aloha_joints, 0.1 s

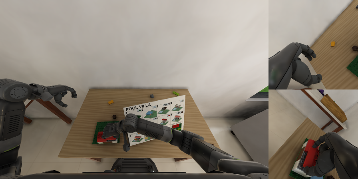R joints 30 12 -72 105 46 -58 -19, 234 152 108, 0 15 -99, -6 99 15, 40, tips 14 8 124, 15 80 125, 6 45 63, -10 43 56, -22 42 51. L joints 8 46 21 126 59 -98 2, 372 371 312, 1 -1 -100, -97 26 -1, 50, tips 15 -14 125, 24 -79 125, 6 -79 125, -10 -40 66, -22 -39 59. Torso joints 377. Base. Head 0 47. Camera 71 3 729, 68 0 -73, 0 -100 0
[0.138, 0.800, 0.359, 2.194, 1.034, -1.707, 0.041, 0.52, 0.015, -0.014, 0.125, 0.024, -0.079, 0.125, 0.006, -0.079, 0.125, -0.010, -0.040, 0.066, -0.022, -0.039, 0.059, 0.522, 0.205, -1.264, 1.836, 0.795, -1.009, -0.329, 0.42, 0.014, 0.008, 0.124, 0.015, 0.080, 0.125, 0.006, 0.045, 0.063, -0.010, 0.043, 0.056, -0.022, 0.042, 0.051, 0.377, 0.000, 0.000, 0.000, 0.000, 0.820]

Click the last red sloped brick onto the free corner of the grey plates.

[0.138, 0.800, 0.359, 2.194, 1.034, -1.708, 0.041, 0.52, 0.015, -0.014, 0.125, 0.024, -0.079, 0.125, 0.006, -0.079, 0.125, -0.010, -0.041, 0.066, -0.021, -0.040, 0.059, 0.522, 0.205, -1.263, 1.837, 0.795, -1.009, -0.328, 0.26, 0.015, 0.027, 0.123, 0.017, 0.062, 0.123, 0.006, 0.045, 0.063, -0.011, 0.043, 0.056, -0.022, 0.042, 0.051, 0.377, 0.000, 0.000, 0.000, 0.001, 0.820]
